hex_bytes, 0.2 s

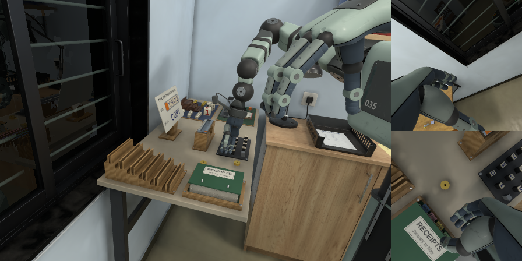R 129 386 750, -23 67 -71, 8 74 67, 29, tips 12 19 104, 18 60 105, 3 60 105, -11 61 102. L 132 70 253, 0 100 0, 99 0 15, 81, tips 13 10 103, 18 -89 104, 3 -89 105, -11 -90 102. Base. Camera 1315, 3 40 92, 100 -8 0

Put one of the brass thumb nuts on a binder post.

8027E37C67B17EB802A13800800800800800800800800800800800800800800800800800800000800800800800800800800800800800800800800800800
